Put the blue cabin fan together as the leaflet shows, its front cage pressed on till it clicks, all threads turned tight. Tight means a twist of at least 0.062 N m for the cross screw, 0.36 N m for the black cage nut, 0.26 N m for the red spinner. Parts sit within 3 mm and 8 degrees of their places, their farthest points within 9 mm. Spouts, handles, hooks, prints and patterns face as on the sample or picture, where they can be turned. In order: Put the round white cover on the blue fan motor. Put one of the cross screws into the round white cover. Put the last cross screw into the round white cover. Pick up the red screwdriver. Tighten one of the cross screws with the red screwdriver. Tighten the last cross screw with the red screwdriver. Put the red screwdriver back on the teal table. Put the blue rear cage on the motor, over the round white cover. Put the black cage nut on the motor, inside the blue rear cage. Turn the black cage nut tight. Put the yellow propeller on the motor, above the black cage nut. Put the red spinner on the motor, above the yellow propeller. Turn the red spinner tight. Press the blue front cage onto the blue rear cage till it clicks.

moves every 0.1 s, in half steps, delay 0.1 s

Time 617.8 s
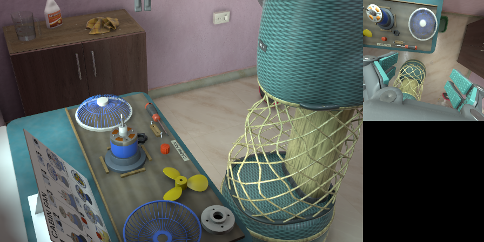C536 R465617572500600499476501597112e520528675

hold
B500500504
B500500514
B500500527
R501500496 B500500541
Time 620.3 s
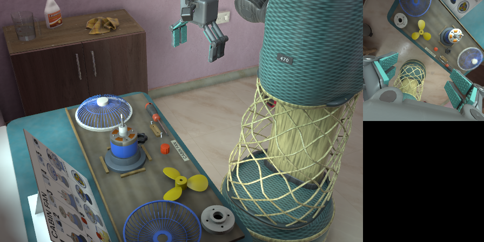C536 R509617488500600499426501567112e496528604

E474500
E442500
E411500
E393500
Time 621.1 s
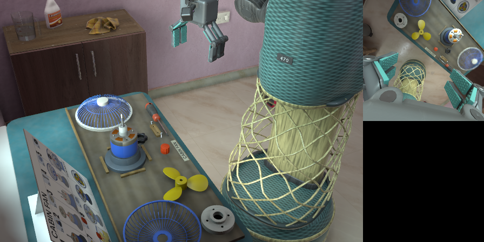C536 R509617489500600499426501567112e496528604

hold
hold
hold
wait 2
R503512490500502500500
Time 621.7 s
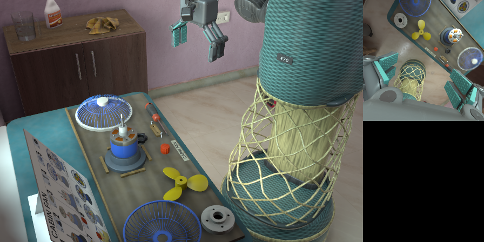C536 R509617489500600499426501567112e496528604

R505528476500506500500
R510554453500512500500
R513576435500516500460e512516417
R517592423500520500460e513526398
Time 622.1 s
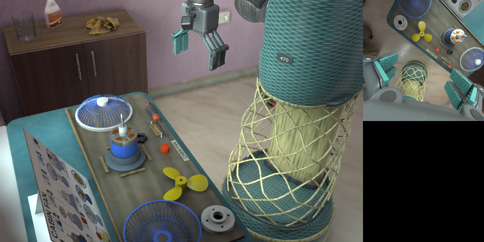C536 R510623483500600499429501570112e498528597

R517598416500522500460e518532391
R518602414499522502466e521536387
R518602419499522502500e520542391
R515602432499520502500e518544404
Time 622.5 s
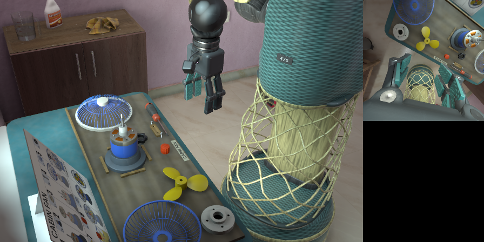C536 R513643466500600500441500580061e501535574

R512598447497518500500
R506576468497514500500
R502548487498508499500
R501522498500504500500
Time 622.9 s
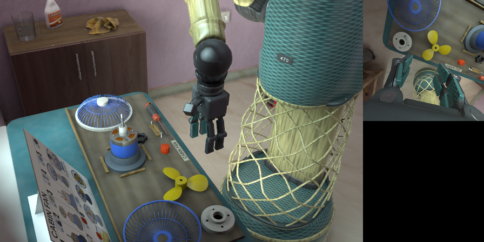C536 R516663454500600501452499588060e505544557

hold
hold
hold
hold
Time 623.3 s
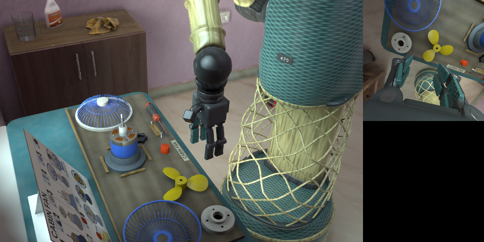C536 R516666454500600501453499588060e505545555

R502510491
R507522478
R512544459
R515562442e508552439
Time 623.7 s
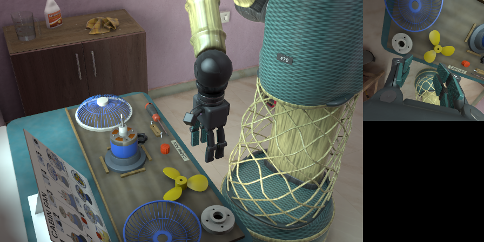C536 R516668452500600501453499588060e506546552

R519580430e510568425
R521586424e516574420
R522582427497500500500e520574425
R520572435e519568437
